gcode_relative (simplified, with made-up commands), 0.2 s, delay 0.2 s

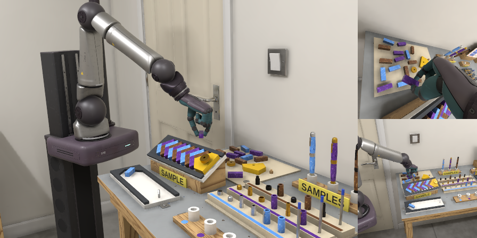R 509 103 976, -1 0 -100, 85 53 0, 3, tips 15 34 124, 16 59 125, 6 45 63, -10 42 57, -22 41 51. Base. Camera 1246 -856 1295, -64 74 -22, 76 65 -4

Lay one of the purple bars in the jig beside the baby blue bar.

G91 G1 X-5.1 Y-11.0 Z7.5 A0.0 B0.0 C-8.1 S0.4
